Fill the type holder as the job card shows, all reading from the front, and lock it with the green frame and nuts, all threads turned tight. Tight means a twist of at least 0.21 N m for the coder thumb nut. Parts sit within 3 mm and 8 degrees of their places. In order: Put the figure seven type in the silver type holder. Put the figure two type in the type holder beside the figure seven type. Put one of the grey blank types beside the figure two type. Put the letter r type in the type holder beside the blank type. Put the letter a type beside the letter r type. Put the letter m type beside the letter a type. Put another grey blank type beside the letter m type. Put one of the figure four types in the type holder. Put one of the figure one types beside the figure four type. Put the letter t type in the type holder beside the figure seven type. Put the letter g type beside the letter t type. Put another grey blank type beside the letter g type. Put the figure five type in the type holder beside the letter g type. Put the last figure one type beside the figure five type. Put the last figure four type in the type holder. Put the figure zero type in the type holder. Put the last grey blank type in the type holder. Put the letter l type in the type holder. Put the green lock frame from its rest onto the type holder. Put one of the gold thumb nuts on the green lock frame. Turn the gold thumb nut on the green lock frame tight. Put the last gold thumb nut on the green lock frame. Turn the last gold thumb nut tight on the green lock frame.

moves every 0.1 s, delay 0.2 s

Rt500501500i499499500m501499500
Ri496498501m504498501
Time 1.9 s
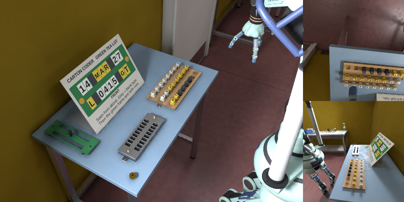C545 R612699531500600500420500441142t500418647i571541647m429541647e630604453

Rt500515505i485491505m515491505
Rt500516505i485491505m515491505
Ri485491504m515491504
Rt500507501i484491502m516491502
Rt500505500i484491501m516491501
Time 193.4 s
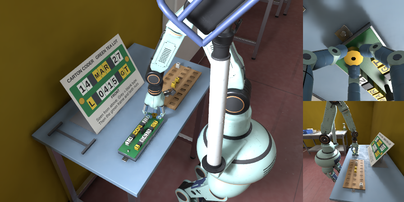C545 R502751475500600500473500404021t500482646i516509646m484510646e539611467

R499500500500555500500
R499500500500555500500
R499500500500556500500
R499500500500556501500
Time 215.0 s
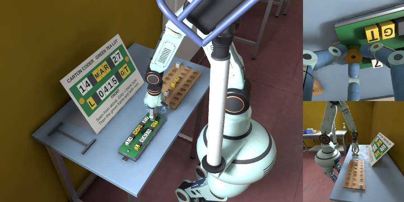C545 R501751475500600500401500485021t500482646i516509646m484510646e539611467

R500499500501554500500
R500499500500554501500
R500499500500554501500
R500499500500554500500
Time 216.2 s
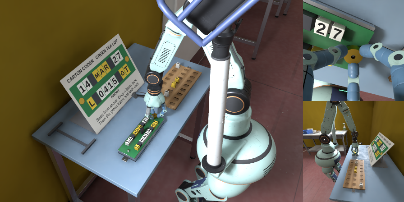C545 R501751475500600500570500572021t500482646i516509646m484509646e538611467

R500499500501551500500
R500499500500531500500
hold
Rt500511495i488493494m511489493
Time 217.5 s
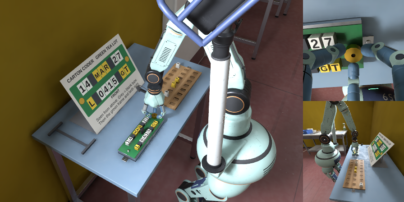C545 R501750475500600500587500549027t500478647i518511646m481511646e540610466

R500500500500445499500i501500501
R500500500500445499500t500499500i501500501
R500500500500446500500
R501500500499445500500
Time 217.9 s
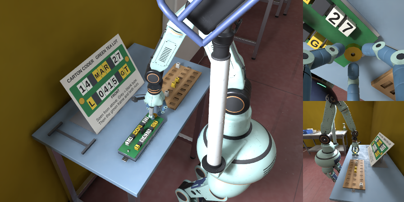C545 R501749475500600501521499598029t500477647i519511647m480511646e540610466

R500500500499446500500
R500500500500445500500
R500500500500445500500
R500500500500445500500
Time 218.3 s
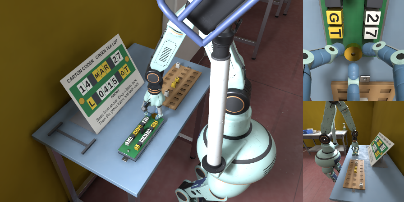C545 R501749475500600500442500581030t500477647i520511647m480511646e540610466

R500500500500445499500
R500500500500445499500
R500500500500444500500
R500500500500445500500
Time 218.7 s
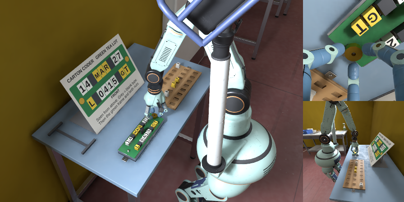C545 R501749475500600500402500521030t500477647i520511647m480511646e540610466

R500499500500445500500
R500500500500445500500
R500500500500444500500
R500500500500444499500
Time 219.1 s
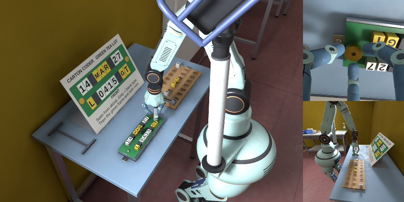C545 R501749475500600500426500433030t500477647i520511647m480511646e540610466

R500500500500446499500
R500502500500446500500
R500503500500445500500
R500503500500444500500
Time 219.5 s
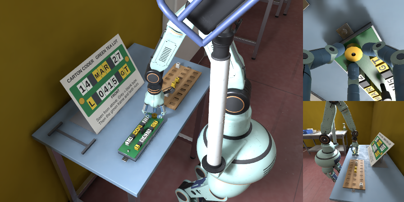C545 R501749475500600500501500400030t500477647i520511647m480511646e540610466

R500503500500450500500
R500502500500469500500
hold
R500500500500498500500
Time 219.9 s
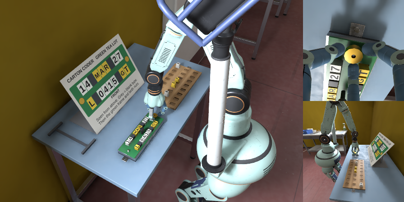C545 R501751475500600500570500429030t500477647i520511647m480511646e539610467

hold
hold
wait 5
R500501501500502500500t500505500i495497500m504498500
R500501501500505500500
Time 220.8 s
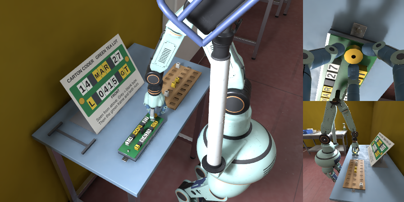C545 R501751475500600500573500432030t500477647i520511647m480511646e539611467

R500500500500509500500t500505500i495497500m504498500
R500500500500515500500i499500499m499500500
R500500500500531500500t500507497i490495495m509494496
R500500500500547500500t500514493i481490489m517489490
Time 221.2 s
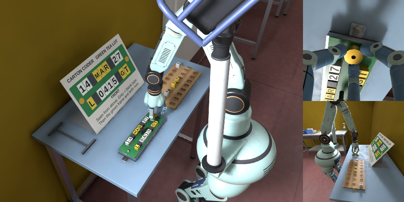C545 R501751475500600500566500425024t500481647i518510648m482511647e538611467

R500500500500554500500t500518490i475487485m524485485
R500500500500556500500i476487485
R500499500500555500500m522485486
R499499500500555500500m521485486
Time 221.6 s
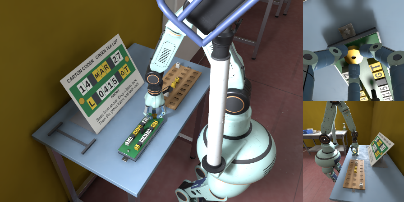C545 R501751475500600500511500401021t500482646i516509646m484511646e538611467

R499499500501556500500
R500499500501557500500
R500499501500557501500
R500499501500555501500
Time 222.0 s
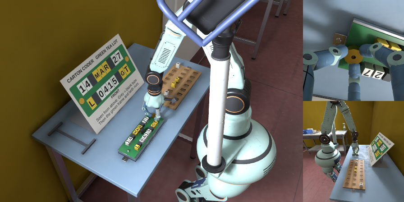C545 R501751475500600501425501434021t500482646i516509646m484511646e538611467

R500499500500555500500m520485487
R500499500500557500500
R500499501500557500500
R500499501500556500500
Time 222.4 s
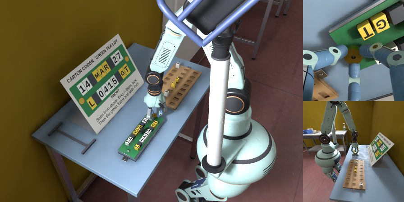C545 R501751475500600500401500512021t500482646i516509646m484510646e538611467

R500499501500555500500
R500499500500557500500
R500499500501557500500t500518491i477488486m520485487
R500499500501554500500
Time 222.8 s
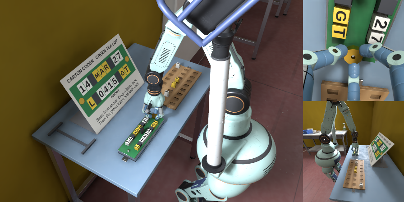C545 R501751475500600500444500583021t500482646i516509646m484510646e538611467

R500499500500546501500
R500499500500539501500
R500499500500534500500
R500499500500533500500
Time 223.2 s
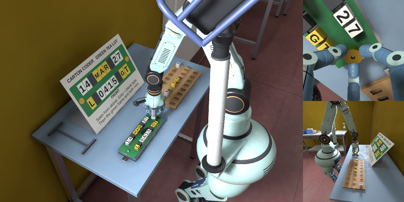C545 R501751475500600500517500599021t500482646i515509646m484510646e538611467

R500499500500534500500
R500499500500533500500
R500499500500534500500
R500499500500534500500m519483487
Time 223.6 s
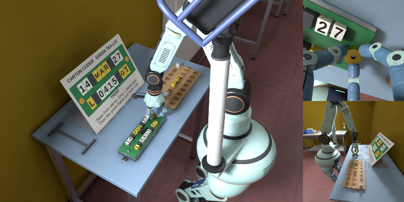C545 R501751475500600500563500578021t500482646i516508646m484510646e538611467

R500499500500533500500
R500499501501532500500i476491486
R500499501501524500500
R499499501500517500500i474493486
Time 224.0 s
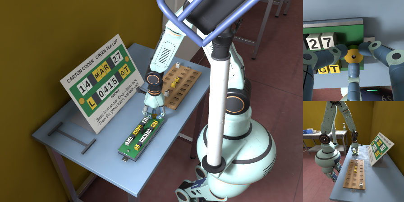C545 R501751474500600500593500538021t500482646i518506647m485509646e538611467

R500499502500513500500
R500499502500512500500
R500499501500511500500i474495486m518483487
R501499500500510500500i474497487m518481486
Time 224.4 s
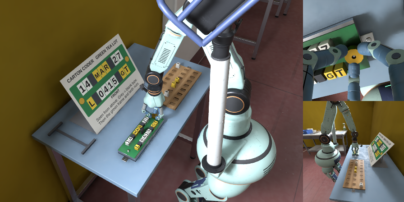C545 R501751475500600500599500513020t500482646i517505646m484510646e538611467

R501499500500507500500
hold
Ri474500487m517479486
hold
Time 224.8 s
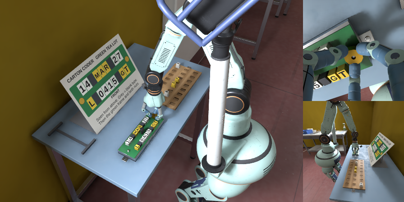C545 R501751475500600500600500501020t500483646i517504646m485511646e538611467

R500499500500500500500t500513493i480497490m516487490
R500499500500497500500t500505498i493500497m505494497
R501499499500492500500t500499500i501500500m499500500
R501497499500474500500t500497500i503502500m497501500
R501495500500455500500t500496500i503502500m497502500
R500496500500445500500
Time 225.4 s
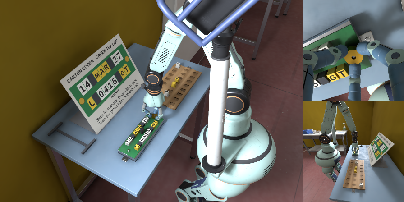C545 R501751475500600500600500508022t500481646i518504646m484512647e538611467

R500498500500444500500m499501500
R499499500500446500500i501503500m499499500
R500499500500445500500i500504500
R500500500500445500500t500499500i500505500m499498500
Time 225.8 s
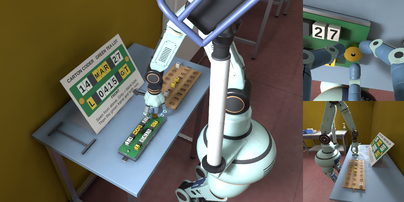C545 R501750475500600500567500574029t500478646i521506646m481514647e540610466

R500500500500444500500m499499500
R500500500500446500500i500502500
R500500500500444499500
R500500500500445499500
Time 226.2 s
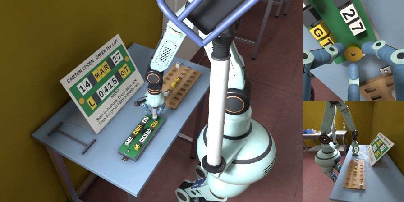C545 R501749475500600501489499599030t500477646i521510646m480512647e540610466

R500500500499445500500
R500500501499445500500
R500500501500444500500
R500500500500444500500
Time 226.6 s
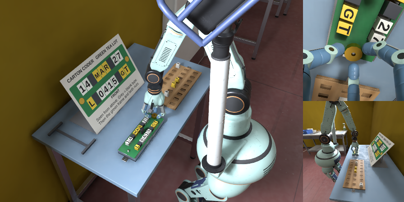C545 R501749475500600500419500558031t500477646i521511646m480512647e540610466

R500500499500445500500
R500500500500444500500
R500500500500444499500
R500500500500444499500
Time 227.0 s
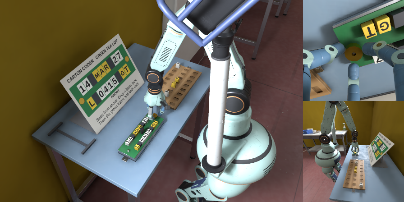C545 R501749475500600500403500478031t500477646i521511646m480512647e540610466

R499500500500445500500
R500500500500445500500
R500500500500445500500
R500501500500444500500
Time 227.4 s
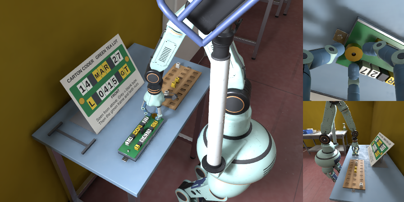C545 R501750475500600500453500412031t500477646i521511646m480512647e540610466

R500503500500445500500
R500504500500445500500
R500503500500448500500
R500502500500467500500
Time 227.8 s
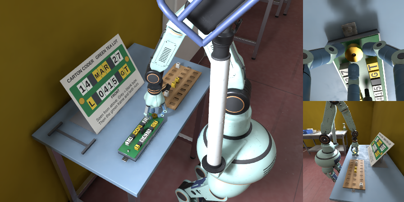C545 R501750475500600500534500406031t500477646i521511646m480512647e539610466

hold
hold
R500500500500500500500
hold
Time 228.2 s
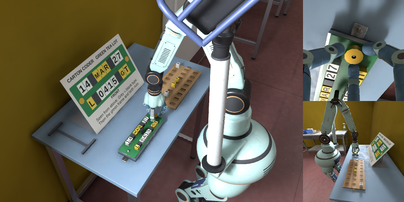C545 R501751475500600500575500434031t500477646i521511646m480512647e538611467

Rt500504500i496498500m504497500
R500499500500502500500
R500499500500505500500t500504500i496498500m504497500
R500500500500509500500t500504500i499500500m505497500
R500500500500513500500t500502499i495498498m505498498
R500500500500522500500t500509496i486493493m513492493
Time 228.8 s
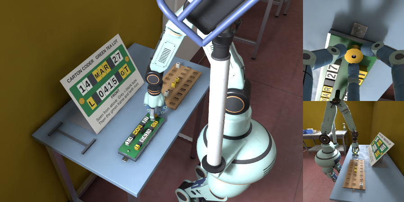C545 R501751475500600500573500432025t500480646i519510647m482510647e539611467

R500500500500530500500t500512494i481491490m517489490
R500500501500533500500i483492491m515488490
R500500501500533500500t500514493i481492490m515485489
R501500501500534500500t500515492i478493488m515481488
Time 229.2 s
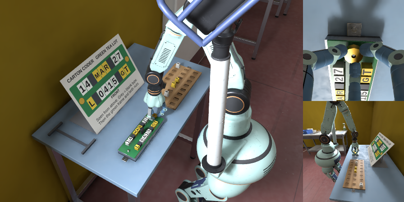C545 R501751475500600500547500412022t500481646i518508646m486512647e538611467

R501500500500533500500t500517492i474494487m515478487
R500499500500524500500t500517491i475497487m514476486
R500499500500516500500i475500489m514475486
R499499500500512500500i475502489m514474486
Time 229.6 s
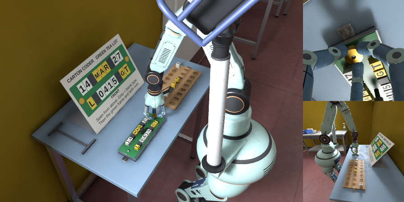C545 R501751475500600500499500400021t500482646i518502645m488515646e538611467

R499499500500511500500i475504489m513473486
R499499500500512500500
R499499500500512500500i474506489m512471485
R500500500500496500500t501516492i474507489
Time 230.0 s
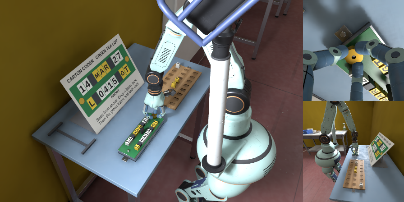C545 R501751475500600500479500402020t500483645i517501645m488514646e538611467

Rt501516492i473508489
hold
R499500500
hold
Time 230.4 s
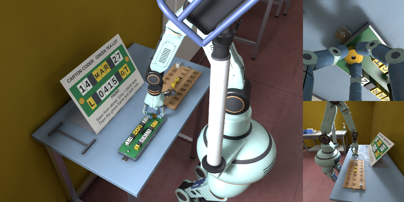C545 R502751475500600500478500402020t500483645i517502645m486513646e538611467

Rt501510495i484502494m512484491
R499499500t500502499i497501499m502497499
R499496500t500498500i501501500m499501500
R499489500t500496500i503503500m496501500
R500480500500501500500t500492500i506506500m492503500
R502473502500502500500t500490501i508509501m490503500
R507472507500505500500i506509501
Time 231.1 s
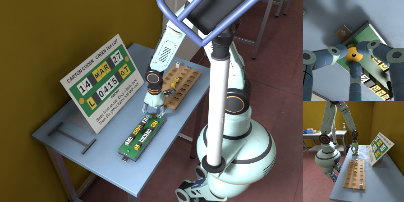C545 R501749475500600500478500402023t500481645i518503645m484513646e541610466

R516481515500512500500m496500500
R524491524500518499500t500498500i502504501
R531496531500523499500m499499500
R537497536500527499500t500499500
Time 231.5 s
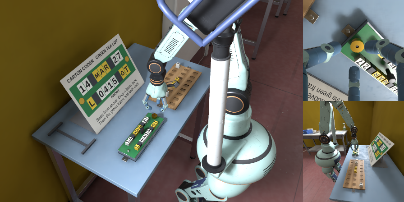C545 R505738478499600500468500405042t500471646i525513646m475516646e552605463

R539498537500529499500
R540499537501529499500
R540499535501528499500
R542499534501529499500
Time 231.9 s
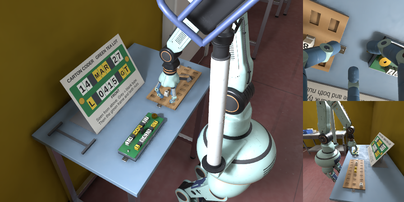C545 R520737493500600499434499425044t500470646i526514647m474515646e560603465

R544500532501529498500
R545501530501529498500
R545501529501528499500
R545502528501528499500
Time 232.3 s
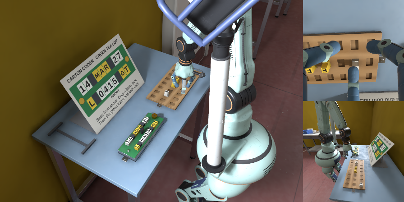C545 R538736508500600499408499460044t500470646i526515647m474515646e564603467

R546502527500528498500
R546502527500528498500
R547502528501529498500
R543502525501527498500
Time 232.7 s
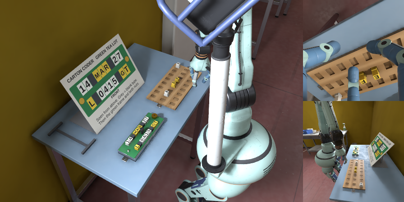C545 R558737521500600499400500502044t500470646i526515647m474515646e566603472

R539502522500523498500
R530502517500518498500
R519501511501512498500
R511501506501507499500
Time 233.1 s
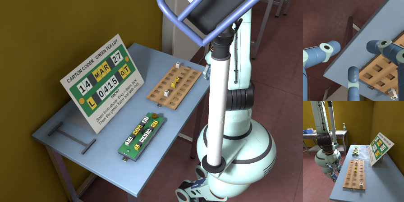C545 R577737532500600499409501541044t500470646i526515647m474515646e571606481

hold
R501500501
hold
hold
